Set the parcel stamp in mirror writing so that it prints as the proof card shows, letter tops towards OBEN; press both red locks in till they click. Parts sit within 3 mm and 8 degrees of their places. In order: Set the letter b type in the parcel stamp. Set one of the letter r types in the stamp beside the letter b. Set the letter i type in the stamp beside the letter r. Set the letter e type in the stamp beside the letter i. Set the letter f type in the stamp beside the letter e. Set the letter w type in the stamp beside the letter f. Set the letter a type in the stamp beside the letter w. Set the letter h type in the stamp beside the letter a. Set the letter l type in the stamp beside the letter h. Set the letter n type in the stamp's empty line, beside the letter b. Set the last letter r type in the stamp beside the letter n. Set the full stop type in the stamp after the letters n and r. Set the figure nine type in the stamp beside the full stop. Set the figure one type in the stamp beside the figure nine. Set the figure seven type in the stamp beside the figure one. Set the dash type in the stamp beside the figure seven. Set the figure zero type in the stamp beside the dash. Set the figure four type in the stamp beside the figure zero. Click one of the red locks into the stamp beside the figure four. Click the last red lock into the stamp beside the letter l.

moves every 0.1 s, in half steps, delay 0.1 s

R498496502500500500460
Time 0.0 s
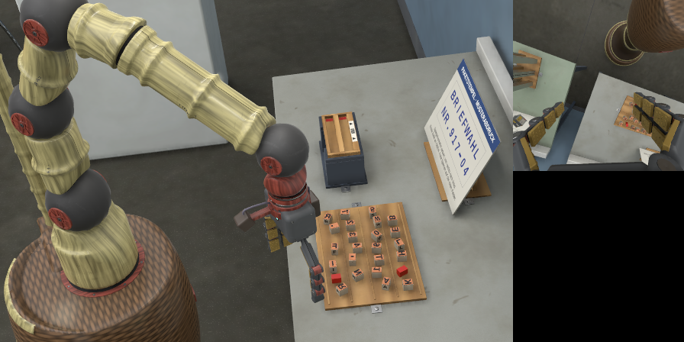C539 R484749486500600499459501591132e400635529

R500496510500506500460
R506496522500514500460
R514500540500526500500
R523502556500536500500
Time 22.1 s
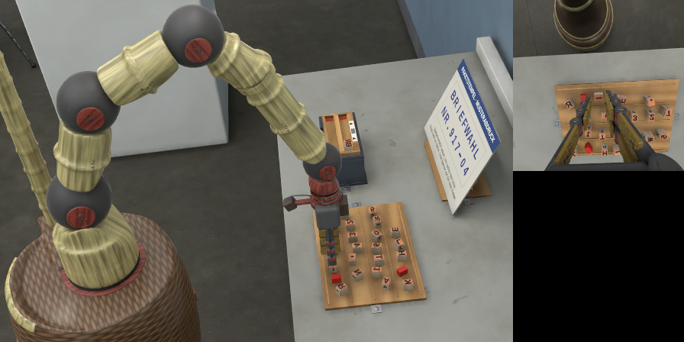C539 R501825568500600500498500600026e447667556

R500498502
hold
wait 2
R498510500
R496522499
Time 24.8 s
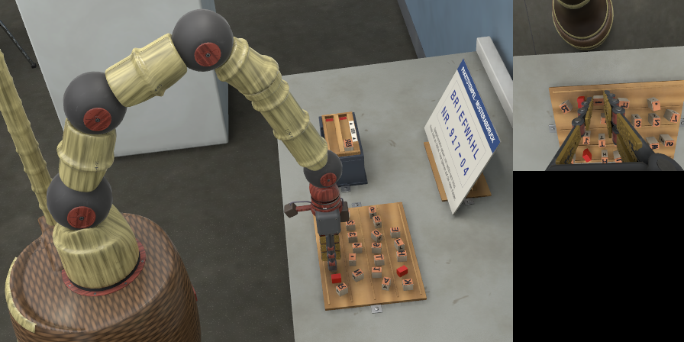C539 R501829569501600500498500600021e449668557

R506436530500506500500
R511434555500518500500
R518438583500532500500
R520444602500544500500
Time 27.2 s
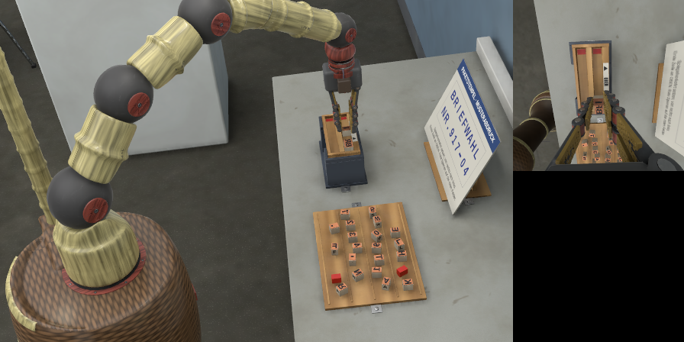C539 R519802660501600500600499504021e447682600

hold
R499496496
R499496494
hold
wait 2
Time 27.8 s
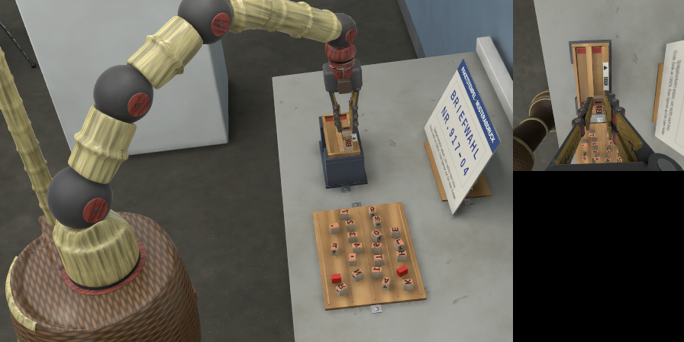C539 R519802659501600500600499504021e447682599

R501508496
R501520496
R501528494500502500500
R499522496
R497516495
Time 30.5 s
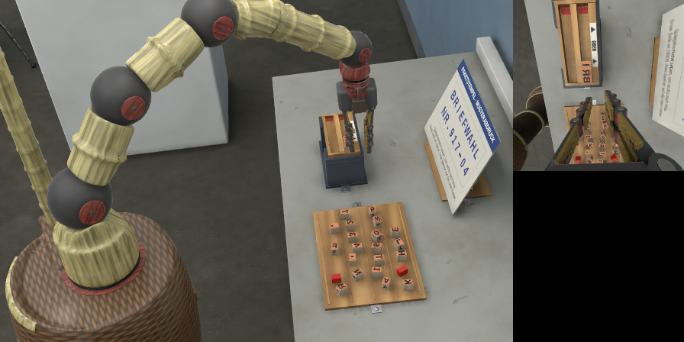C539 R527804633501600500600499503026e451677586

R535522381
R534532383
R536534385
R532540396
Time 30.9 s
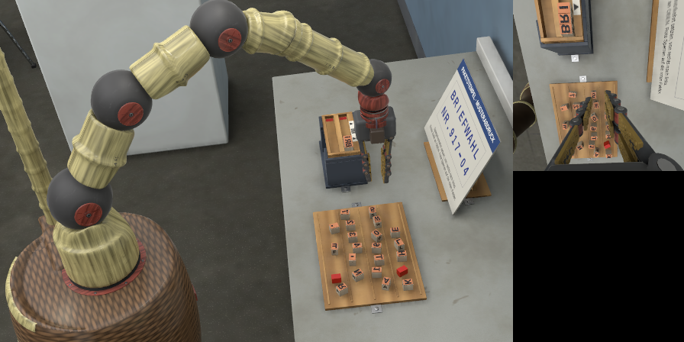C539 R535810610501600500600499503026e457678575

R525544407
R519544428
R515542446
R509536465
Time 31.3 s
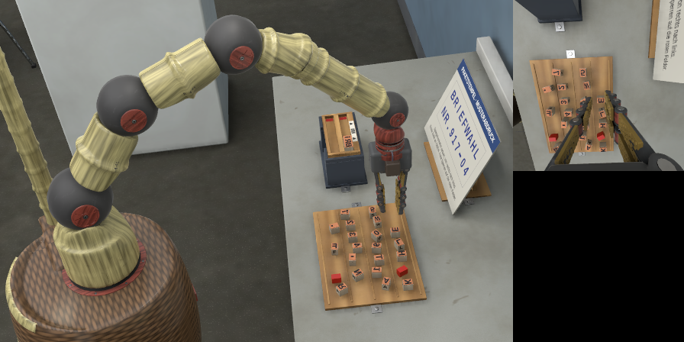C539 R540820594500600500600500503026e463683569

R504530480
R502518490
R499510496
R498504498
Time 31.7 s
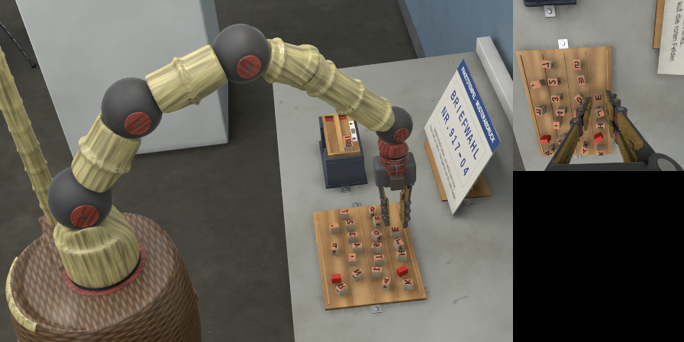C539 R541825592501600500600499503026e465686568

hold
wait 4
R496496501
hold
hold
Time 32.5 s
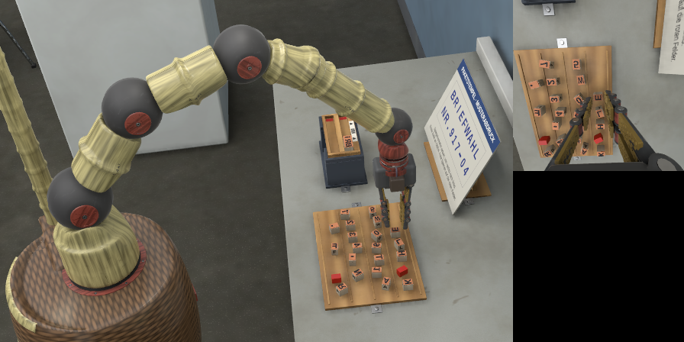C539 R541825592501600500600499503026e465686568

hold
R500508498502498500500
R500520498
R498526498
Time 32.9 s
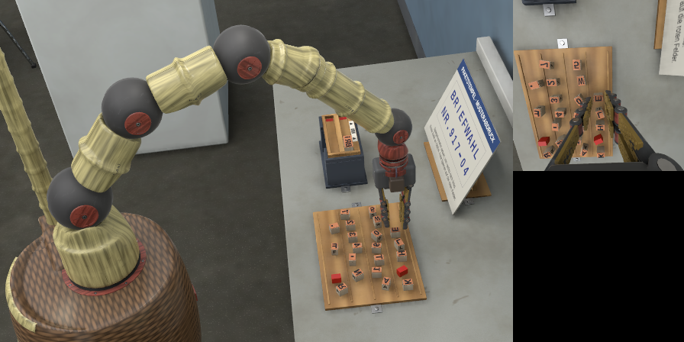C539 R541827592501600500600499504026e466688568

R498520500
R496512499
R496504499
R498498498
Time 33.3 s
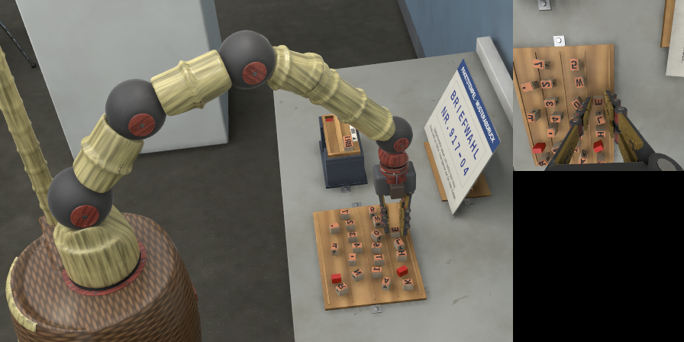C539 R541831592500600500600499504026e467690568

hold
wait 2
R498498500500500500489
hold
hold
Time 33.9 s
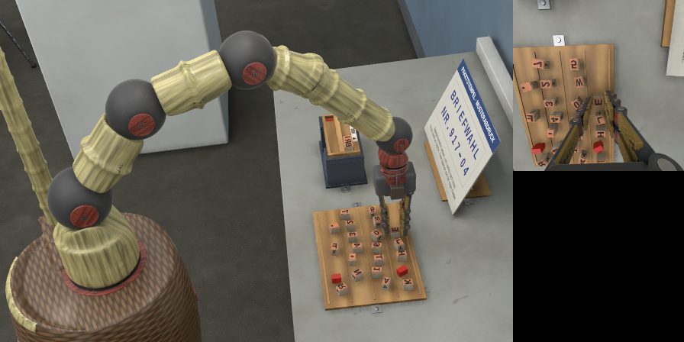C539 R541831592500600500600500504026e467690568

hold
hold
hold
R498496498500500500491
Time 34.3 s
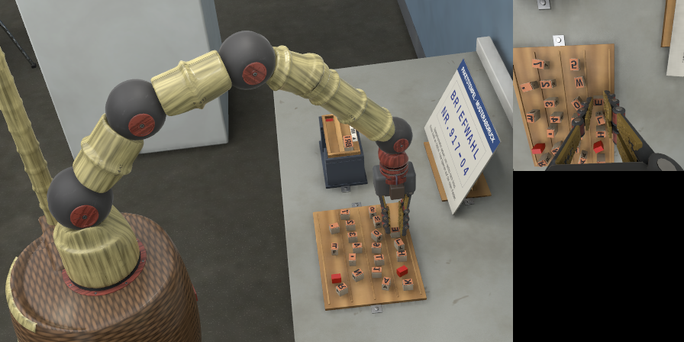C539 R541831592501600500600499504021e467690568

hold
R500488500
R500476500
R497460504
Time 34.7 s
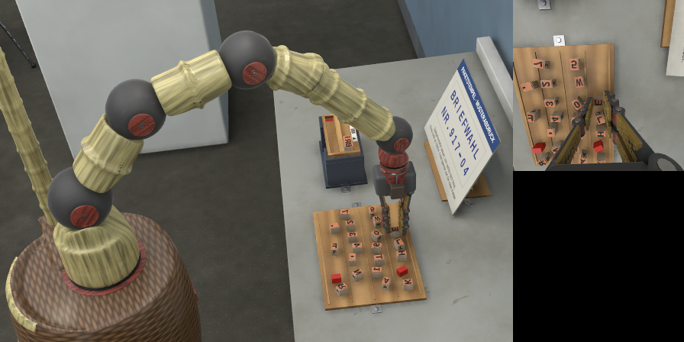C539 R541829592501600500600499504021e466689568

R494446507
R489434524
R484428548
R474430574
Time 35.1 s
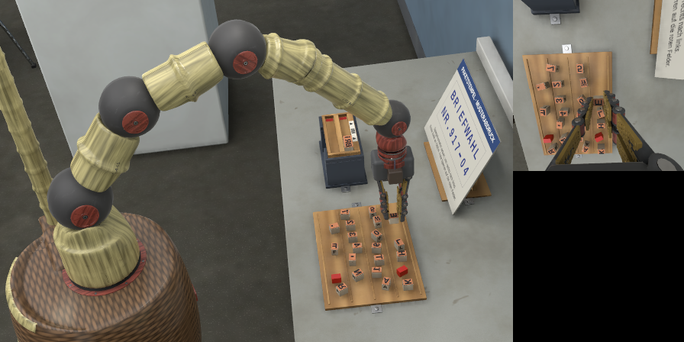C539 R539817597501600501600499504021e461681570

R471434592
R469438602
R466446605
R464452607
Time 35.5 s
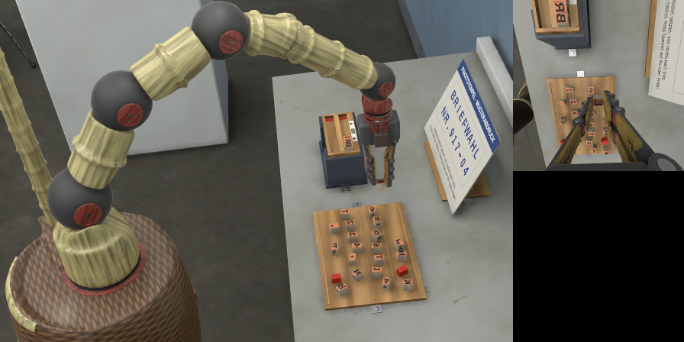C539 R533806617501600500600499504021e455676579

R465456609
R467460610
R465468609
R466476607
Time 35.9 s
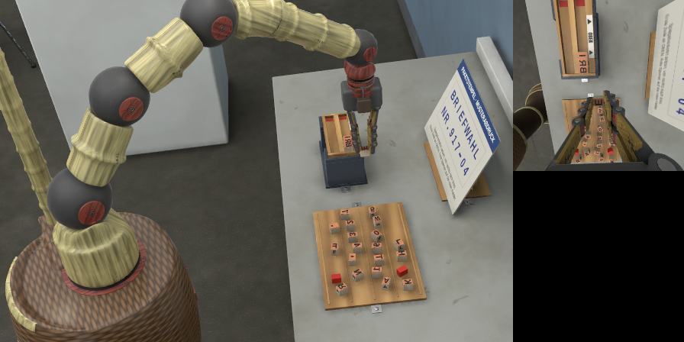C539 R526798640501600500600499504021e449676589

R467484599
R470496586
R475504570
R483512552
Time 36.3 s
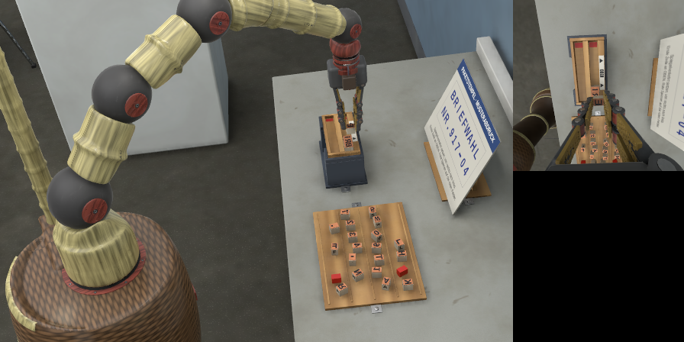C539 R520797659501600500600499504021e447680598

R490518531500500498500
R493518515
R495512505
R498506500
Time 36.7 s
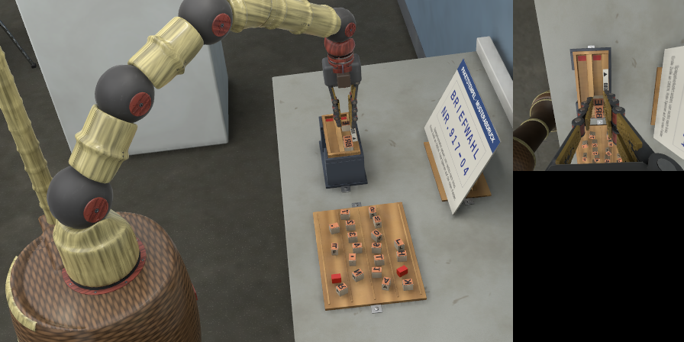C539 R518801664501600500600499504021e447683602

hold
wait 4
R497496495
R499496494
hold
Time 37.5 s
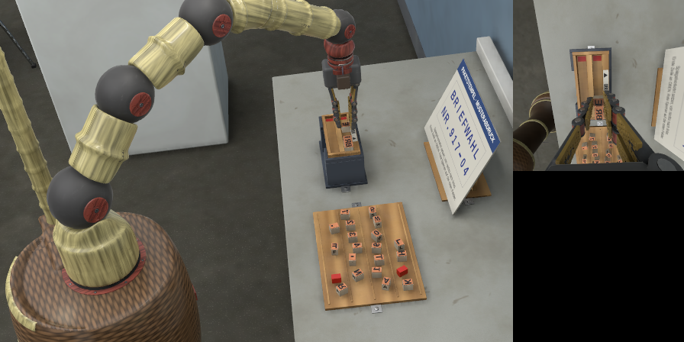C539 R518802664501600500600499504021e447684602

R499496496
hold
hold
R498508498
R501520496
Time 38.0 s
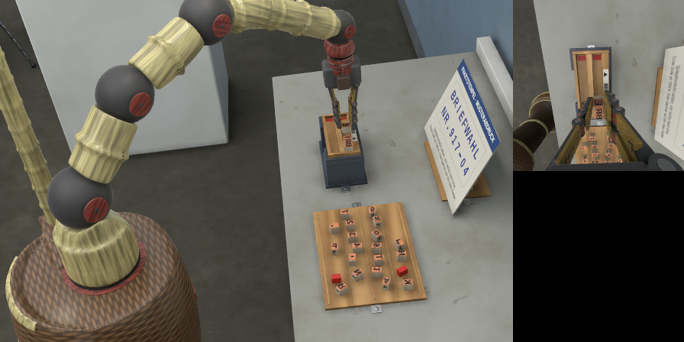C539 R519802663501600500600499504021e447684602

R499528496
R501524496502500500500
R499516496
R499508494
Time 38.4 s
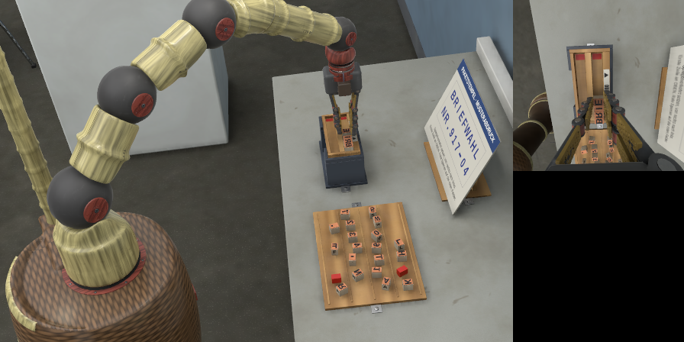C539 R519808663501600500600499504021e449687602

hold
R497496495
hold
hold
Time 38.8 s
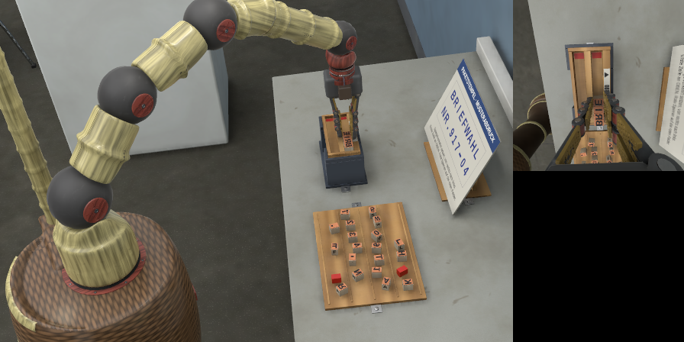C539 R519809663501600500600499504021e449687602

hold
R498496498500500500510
R498496498500500500505
hold
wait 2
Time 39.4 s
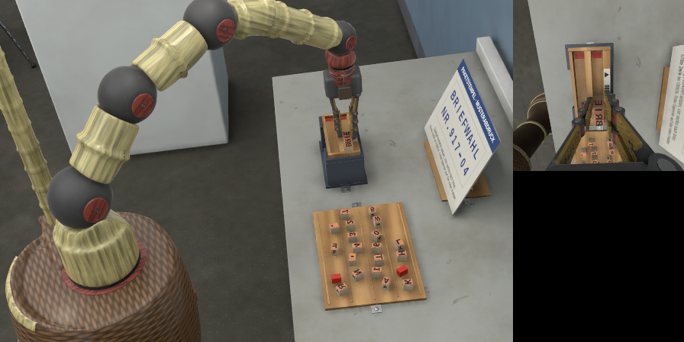C539 R519809663501600500600499504024e449687602

hold
R498488498
R498476498
R495466485500494500500
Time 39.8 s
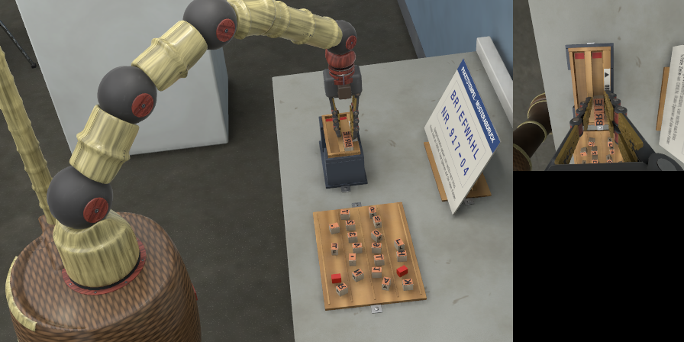C539 R519807663501600500600499504026e448686602

R492466462500484500500
R486474432500470500500
R482482410500460500500
R477494395500452502500
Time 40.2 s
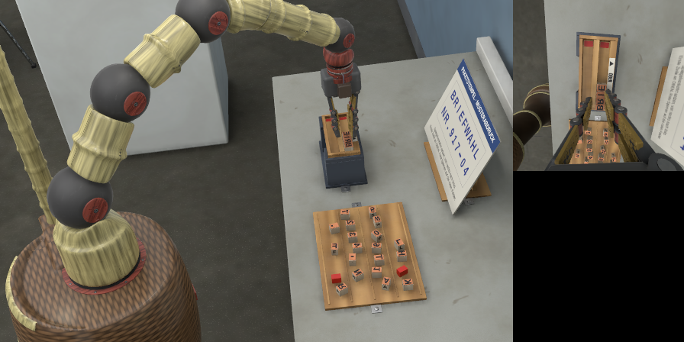C539 R516803651501600500598499522026e445677595

R477502385500450502500
R474508380500450502500
R474512378498450500500
R474518378498450500500
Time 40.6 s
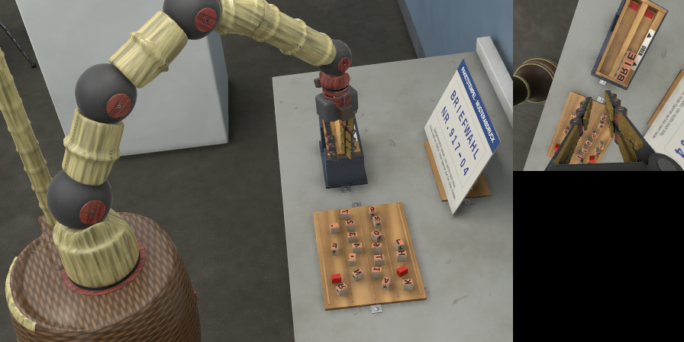C539 R512804628501600501584499554026e443668583

R474522380498450500500
R476528381498450502500
R475532383498450502500
R476536389498450500500
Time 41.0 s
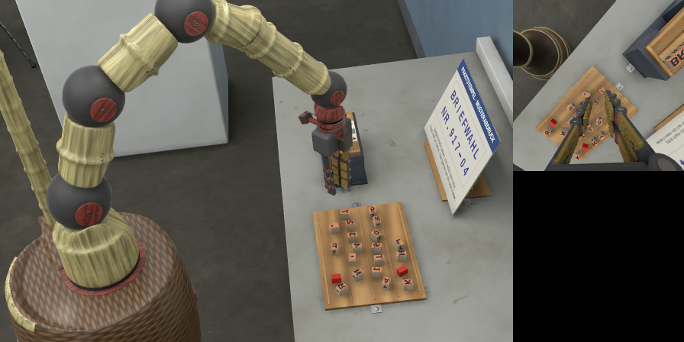C539 R507811604500600500560499580026e442665572

R478538399500450500500
R482538417498450500500
R485540434498450500500
R489538455498454500500
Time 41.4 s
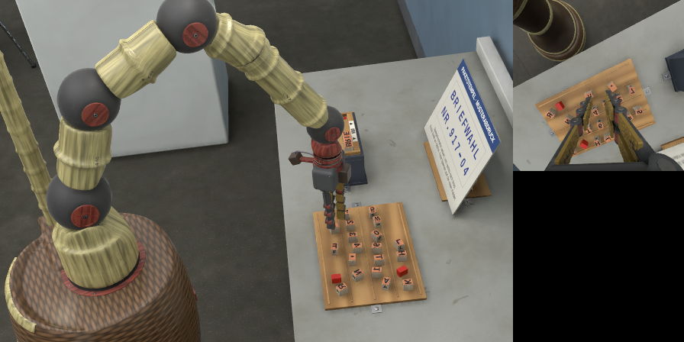C539 R504819587501600500528499596026e444666565

R492532472498462500500
R495524485498476500500
R498516491
R499506496500498500500
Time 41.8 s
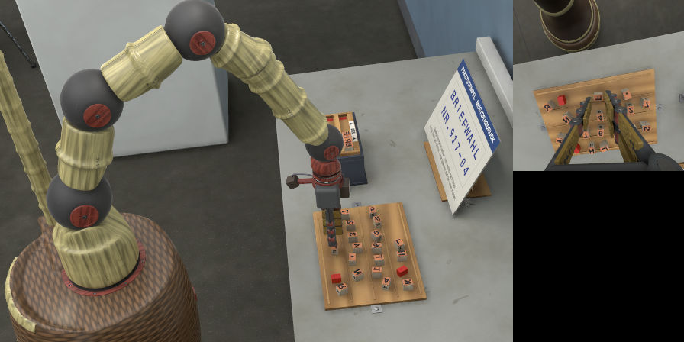C539 R503825583500600500510500600026e447669564

hold
R498498500
hold
hold
hold
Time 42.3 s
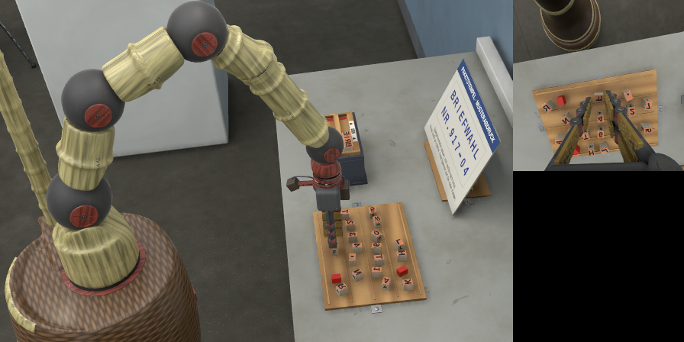C539 R503826583500600500510500600026e447669564

hold
R498496500
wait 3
R500510500
R500520500500498498500
R498524498
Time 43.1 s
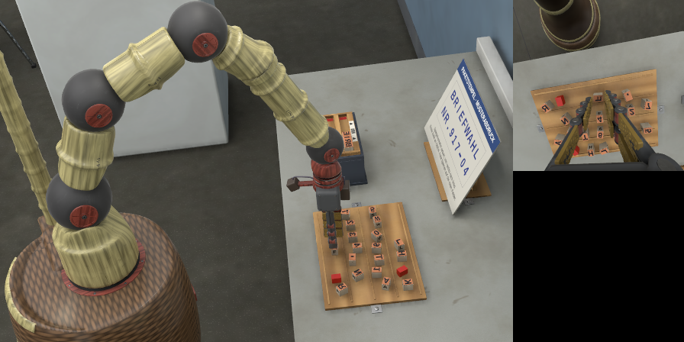C539 R503828583501600500509500600026e449671565

R498518498
R498512498
R498506498
hold
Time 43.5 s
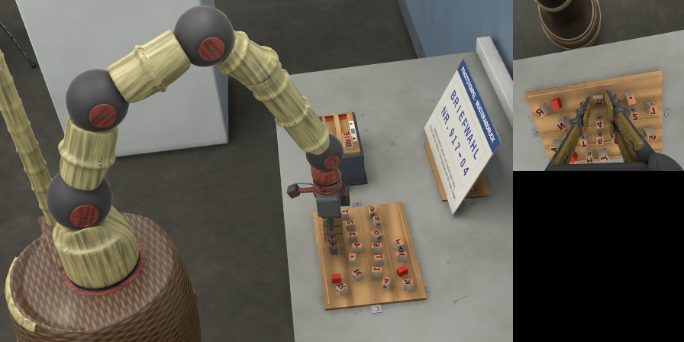C539 R503831583501600500509500600026e450673565

hold
hold
R498498500500500500489
hold
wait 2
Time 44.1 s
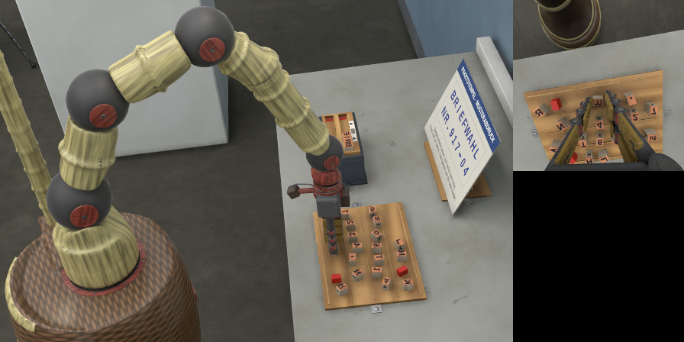C539 R503832583501600500509500600026e450673565

hold
hold
hold
hold
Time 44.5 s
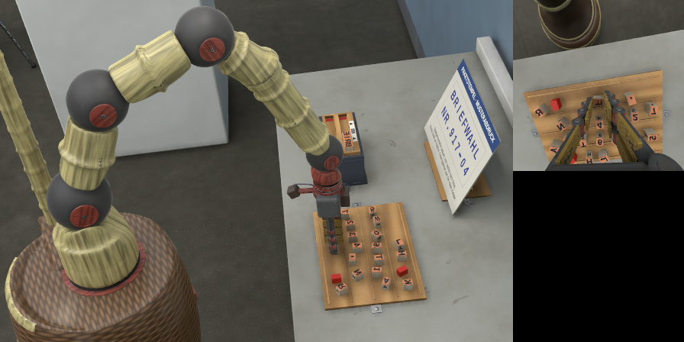C539 R503832583501600500509500600022e450673565

R498496498500500500492
hold
R498488498
R498476498
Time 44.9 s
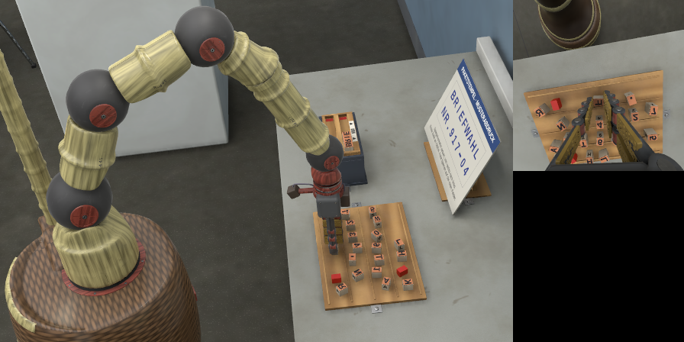C539 R503831583501600500509500600021e450673565

R501458504
R503442515
R507430536500508500500
R512428562500520502500
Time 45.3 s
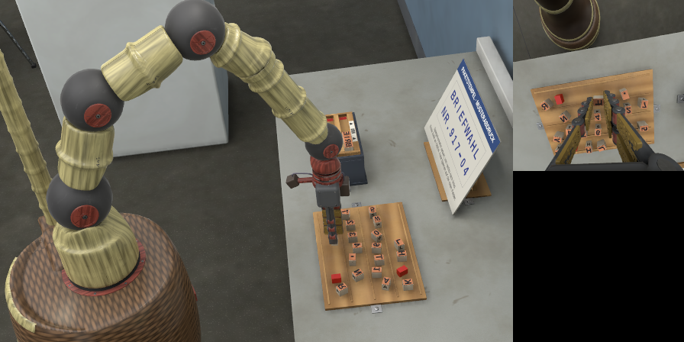C539 R503821586502600500511500599021e445667565

R516432589500534502500
R521436608502546500500
R522442619502554500500
R522446623502556500500
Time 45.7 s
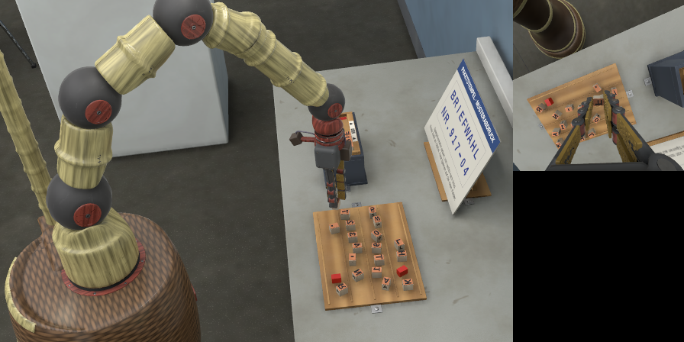C539 R507808607501600499540500592021e441664573

R523452625502556500500
R523458625502558500500
R525464628502558500500
R524468630502558498500
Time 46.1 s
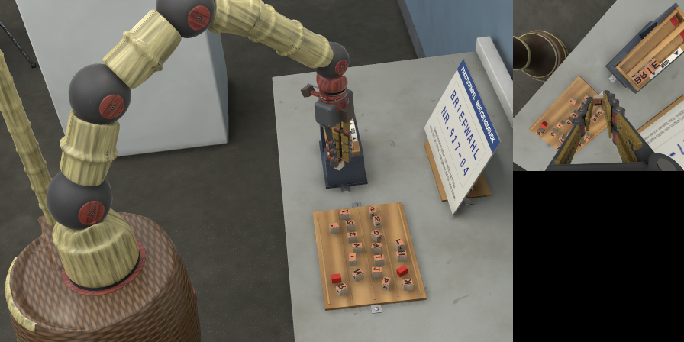C539 R512800633500600499573501569021e442668585

R523476625502558498500
R521484615502558498500
R519496598502556498500
R516504581502556498500
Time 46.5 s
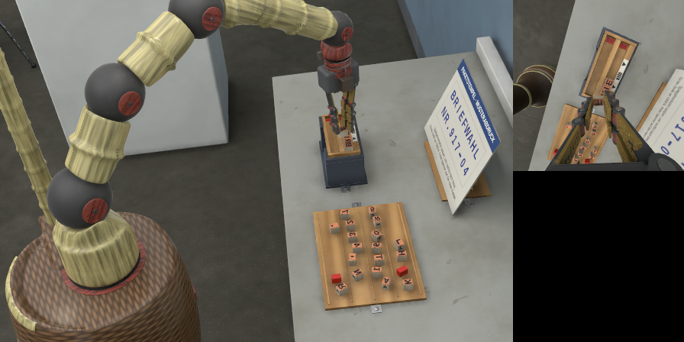C539 R517797658500600499594500535021e445678598

R510512559502552498500
R506518538502544498500
R502518519502528498500
R501514506502512498500
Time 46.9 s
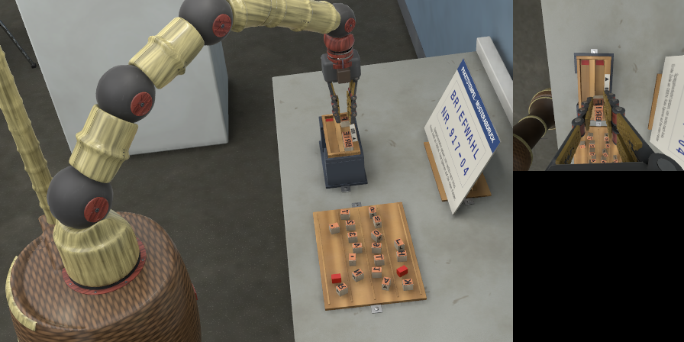C539 R518801667500600499600500505021e447686603

R500504500
R498502498
hold
hold
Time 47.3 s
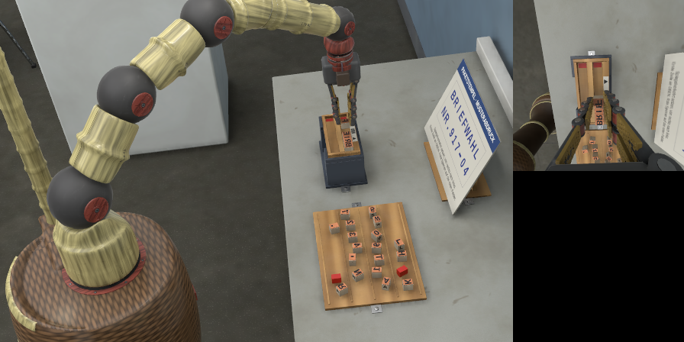C539 R518802668501600500600499504021e447686604

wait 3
R499494496
R497494493
hold
hold
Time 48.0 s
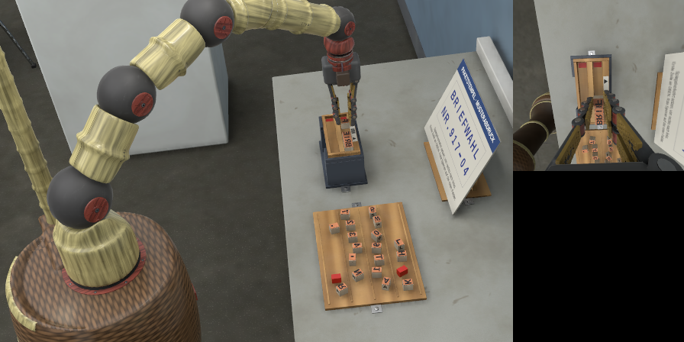C539 R518802667501600500600499504021e447686603

hold
R500510498
R501522496
R501530496
R501524496
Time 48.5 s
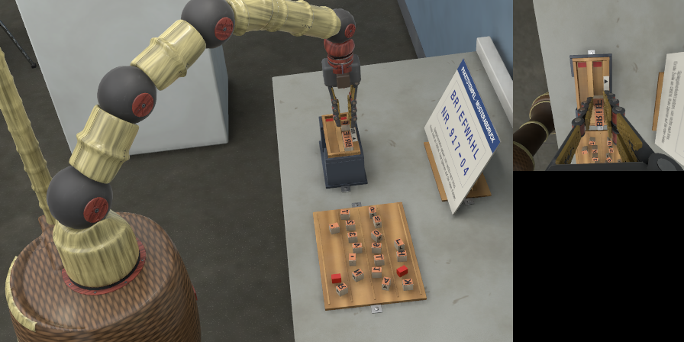C539 R519805667501600500600499504021e448688604

R499516496
R497508493
hold
hold
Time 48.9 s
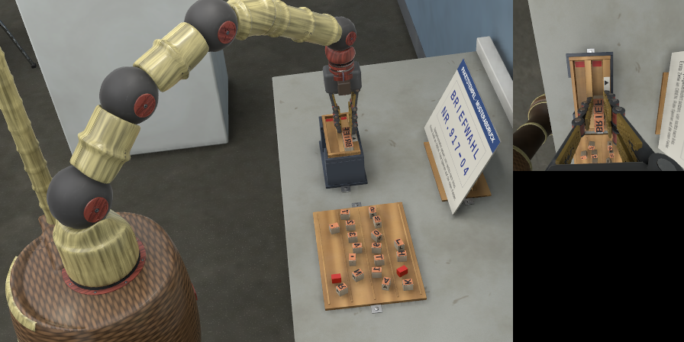C539 R519809667501600500600499504021e449689604

hold
R498498498500500500510
R498498498500500500505
hold
hold
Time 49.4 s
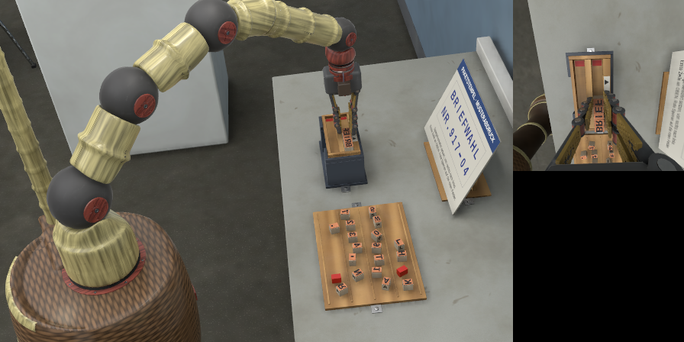C539 R519809667501600500600499504023e449690604

R498492498
R498480498
R499468494
R502458478
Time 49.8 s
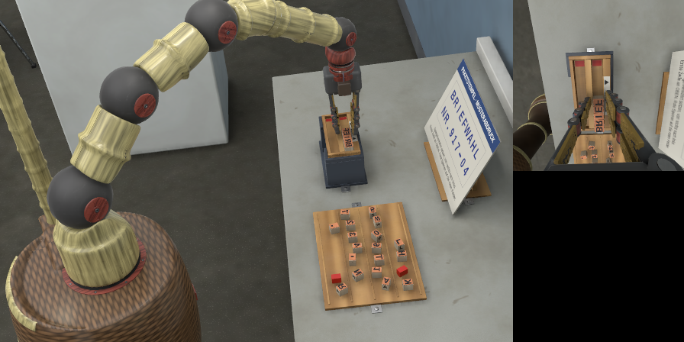C539 R519807667501600500600499504031e448688604

R505456456
R511464429500498500500
R515478407500496500500
R519498390500494502500
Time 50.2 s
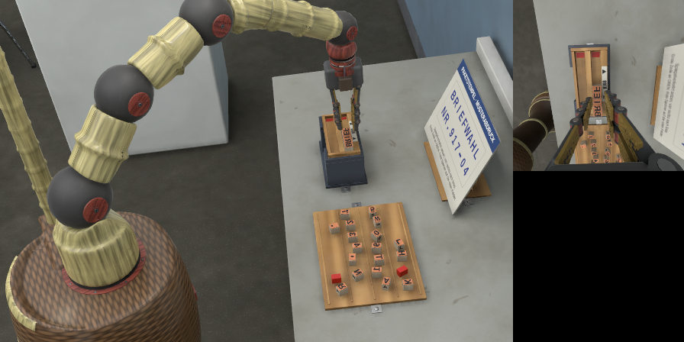C539 R520800657501600500600499505026e447680596

R520510382500494502500
R523522380
R520528382498496500500
R518538383498496500500
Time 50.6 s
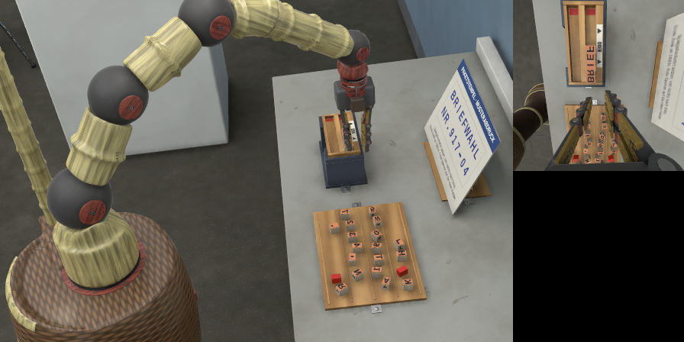C539 R525804634500600501600499508026e451676585

R517542387500494500500
R517548397
R515548409498496500500
R512548431498496498500
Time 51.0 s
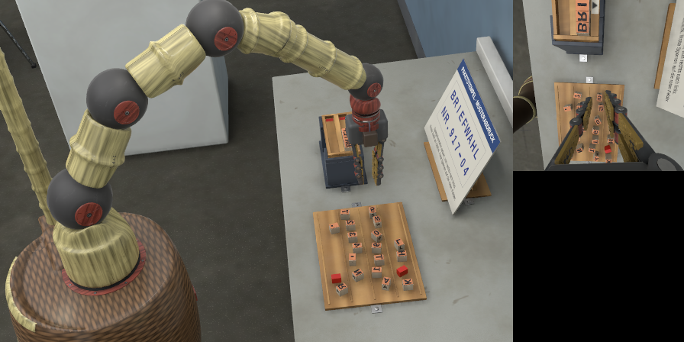C539 R529813612500600501599500511026e456678576

R507546448498494498500
R503540468
R502528480
R500518492500498500500
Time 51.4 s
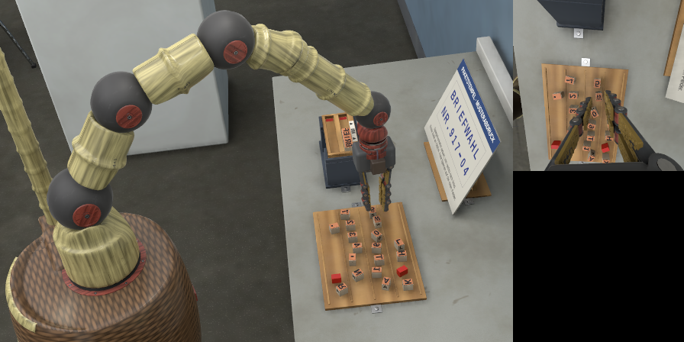C539 R531823603501600500599499514026e459682573

R497510495
R498504498
hold
hold
